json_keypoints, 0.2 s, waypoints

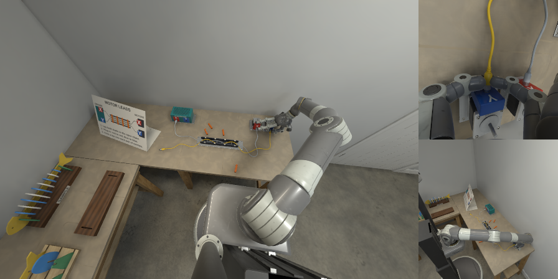R 673 -198 829, -13 40 -91, -7 91 41, 6, tips 0 -16 156, 30 124 158, 0 13 161, -30 125 156. Base. Camera 7 166 1692, 52 8 -85, 15 -99 0
{"arm": {"points": [689.4, -245.3, 938.3, 674.4, -209.3, 824.1, 672.5, -185.9, 834.6], "thumb": [0.0, -16.2, 156.3], "index": [30.3, 124.1, 157.6], "middle": [0.0, 12.7, 160.9], "ring": [-30.3, 125.2, 156.0]}, "base": [0.0, 0.0, 0.000]}

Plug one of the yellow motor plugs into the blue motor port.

{"arm": {"points": [696.7, -246.3, 939.2, 681.5, -207.7, 826.1, 680.0, -189.5, 834.3], "thumb": [0.0, -3.7, 147.4], "index": [30.3, 126.0, 156.2], "middle": [0.0, -7.0, 149.2], "ring": [-30.3, 125.3, 155.9]}, "base": [0.1, 0.0, 0.000]}
